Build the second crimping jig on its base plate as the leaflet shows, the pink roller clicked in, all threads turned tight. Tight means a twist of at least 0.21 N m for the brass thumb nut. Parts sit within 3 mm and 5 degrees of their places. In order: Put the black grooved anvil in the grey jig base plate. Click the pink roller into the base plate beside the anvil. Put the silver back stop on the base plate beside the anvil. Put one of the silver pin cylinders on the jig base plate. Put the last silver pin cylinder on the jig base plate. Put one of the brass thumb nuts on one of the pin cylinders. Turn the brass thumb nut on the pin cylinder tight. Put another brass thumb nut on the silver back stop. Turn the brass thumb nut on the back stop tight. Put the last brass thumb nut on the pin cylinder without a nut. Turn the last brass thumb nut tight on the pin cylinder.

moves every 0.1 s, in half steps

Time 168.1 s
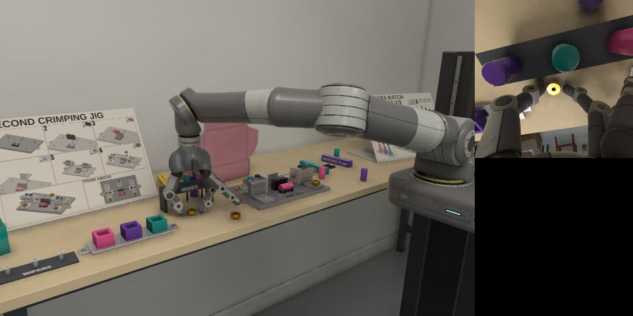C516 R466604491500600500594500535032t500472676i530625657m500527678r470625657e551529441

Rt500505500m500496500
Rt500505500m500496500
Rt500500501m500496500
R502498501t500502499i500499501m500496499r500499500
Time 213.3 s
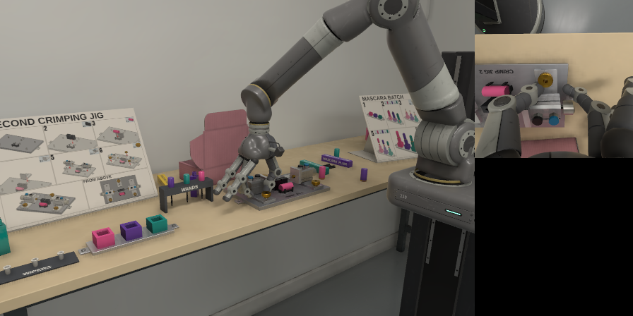C516 R513598512501600500415500447036t500469676i530625657m500528678r470624657e582472470

R548498436
R568500477t500510498m500501500
R549502539
R499500579t500503500
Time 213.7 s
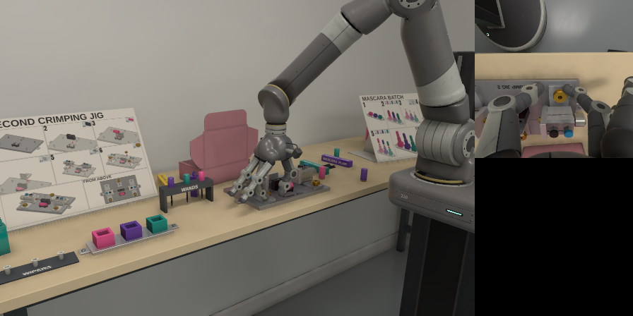C516 R524598508499600500415500447035t500470676i530625657m500528678r470624657e591467471

R454500561t500501500
R434502515m500489498
R452500458
R503498423m500498500e522494464
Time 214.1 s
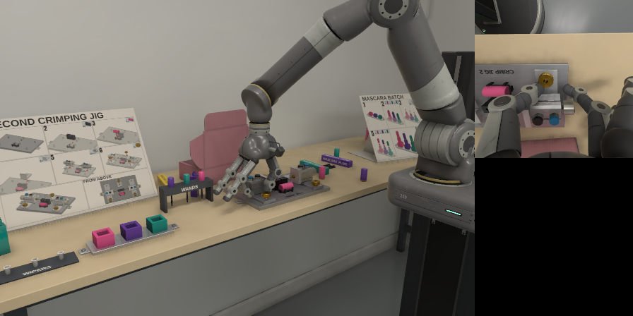C516 R514598511500600501415501447039t500465677i530625657m500527678r470624657e583471471

R548500436t500501500
R566500477t500509498
R547500540t500507499
R499500579t500502500
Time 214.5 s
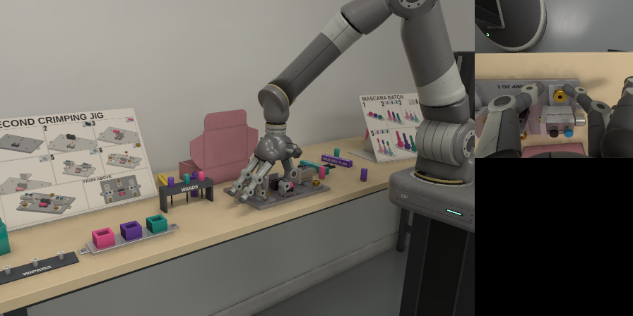C516 R524598508499600500415500447035t500470676i530625657m500528678r470624657e591467471

R454502561
R434502515m500489497
R450500459
R503498423m500499500
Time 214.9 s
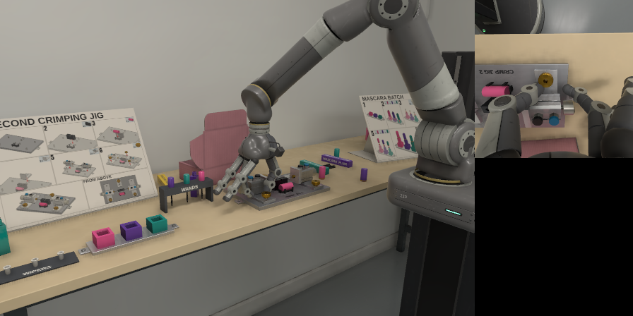C516 R514598511500600501415501447039t500465677i530625657m500527678r470624657e582472470

R548498436
R568500477t500510498e554470501
R549502539t500507498
R499500577t500502499
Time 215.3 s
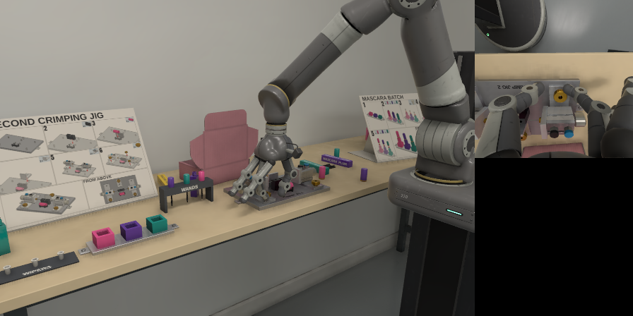C516 R524598509500600499415499447040t500470676i530625657m500533680r470624657e591467470

R454500561
R432502515m500489497
R450500459
R501498423m500498499
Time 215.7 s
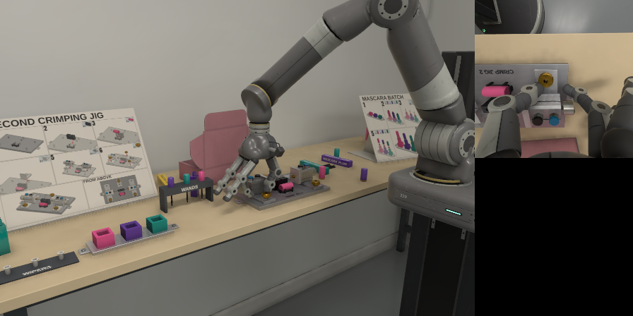C516 R514598511500600501415501447039t500465677i530625657m500527678r470624657e582472470

R548498436
R568500477t500510499m500501501e554472501
R549502539t500507499
R499500577t500503499
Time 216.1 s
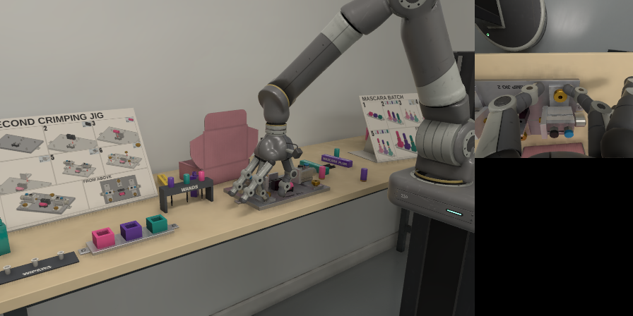C516 R524598510500600499415499447040t500470676i530625657m500534679r470624657e591467470

R454500561
R432502515t500499500m500489498
R450500459t500499500
R503500423m500498499
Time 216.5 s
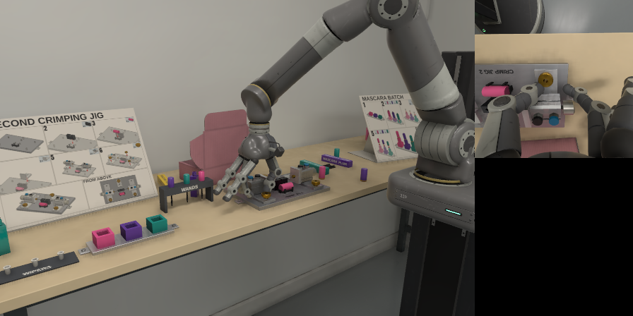C516 R514598511500600501415501447039t500465677i530625657m500528678r470624657e582472470

R548498436t500501500
R568500477t500509499e554470501
R549500539t500507499
R499500577t500503499
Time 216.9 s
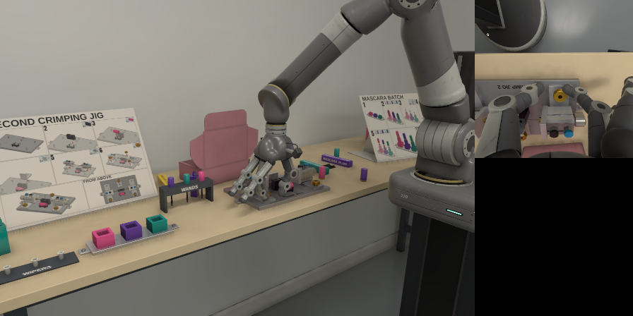C516 R524598509500600499415499447040t500470676i530625657m500533679r470624657e591467470

R454500561t500501500
R432502515m500489498
R450500459
R503500423m500499500
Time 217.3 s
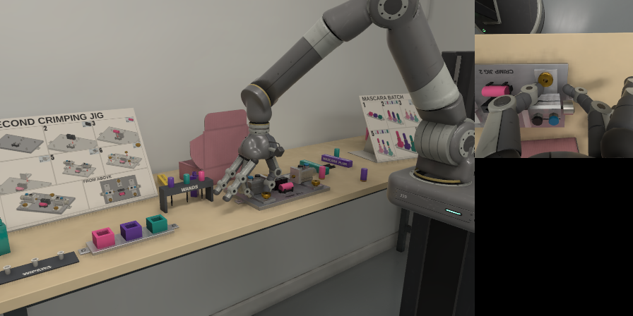C516 R514598511500600501415501447039t500465677i530625657m500527678r470624657e582472470

R548498436
R568500477t500510498e554472501
R549502539
R499500577t500502499
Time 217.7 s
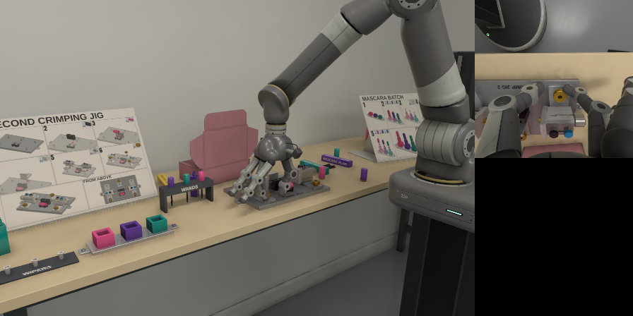C516 R524598509500600499415499447040t500470676i530625657m500533679r470624657e591467470

R454500563
R432502517m500490498
R450500459m500494499
R503500423m500498500
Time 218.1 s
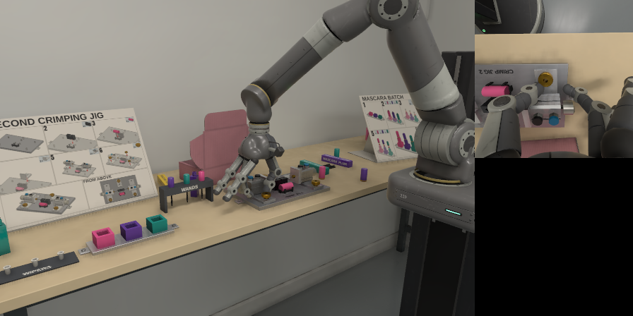C516 R513598512501600500415500447036t500469676i530625657m500528678r470624657e582472470

R548498436t500501500
R568498477t500509499
R549500539t500507499e525484516
R499502579t500503500
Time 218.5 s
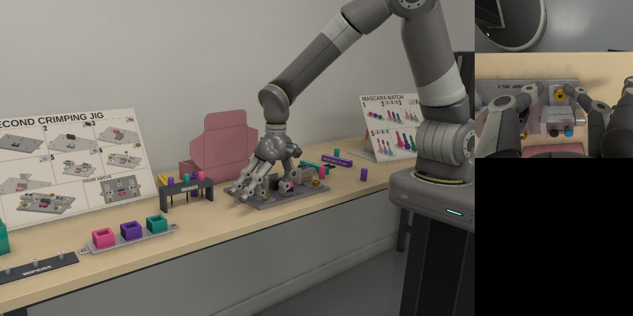C516 R524598508499600500415500447036t500469676i530625657m500528678r470624657e591467470

R462502561t500501500
R457502519m500490498
R476500477m500493498
R501498465m500498500
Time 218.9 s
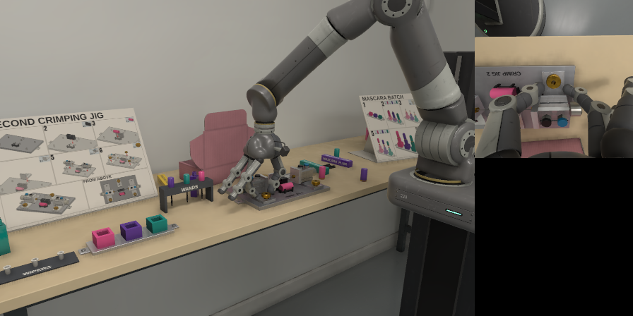C516 R517598513500600499415500447034t500470676i530625657m500528678r470624657e584471471

R515500476
Rm500501500
R503500497
hold
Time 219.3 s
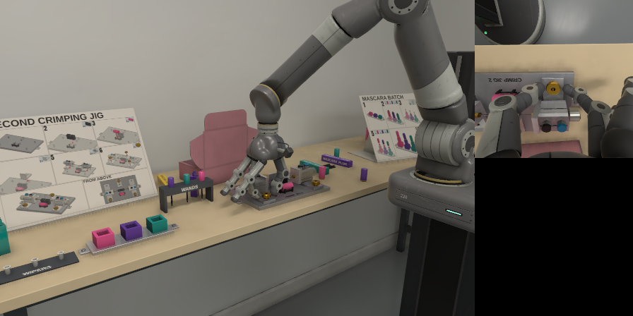C516 R519598510500600500415500447034t500470676i530625657m500527678r470624657e587469470

hold
R500498502
hold
hold
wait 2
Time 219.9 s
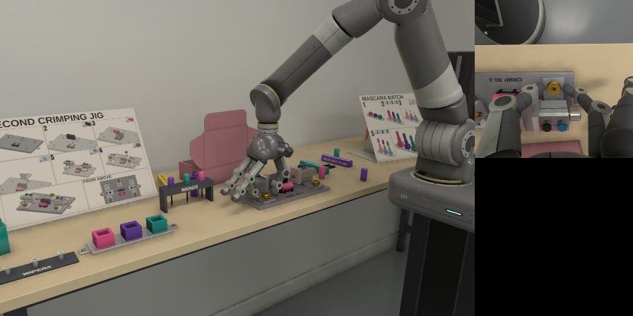C516 R519598510500600500415500447034t500470676i530625657m500528678r470624657e587469470

R499500502
R495500514
R487500522
R470500512
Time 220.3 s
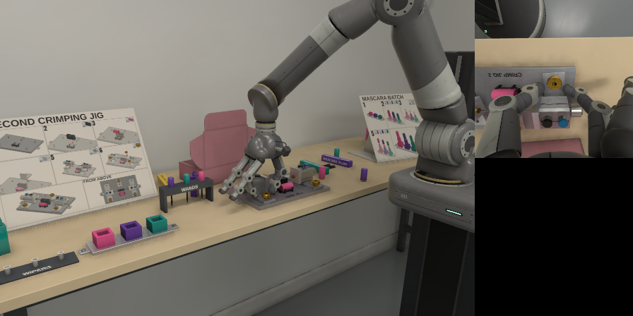C516 R518598512500600500415500447034t500470676i530625657m500528678r470624657e585470471

R461500491
R493500454
R537500433e543480475
R565500455
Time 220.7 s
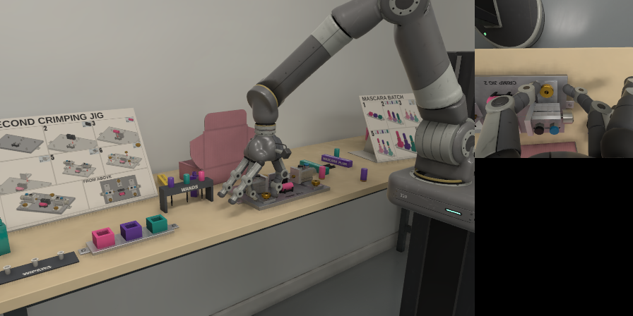C516 R519598504500600500415500447039t500465677i530625657m500528678r470624657e586470468

R563500513t500510498
R521502567t500504499
R470500578t500501499
R435500537m500492499
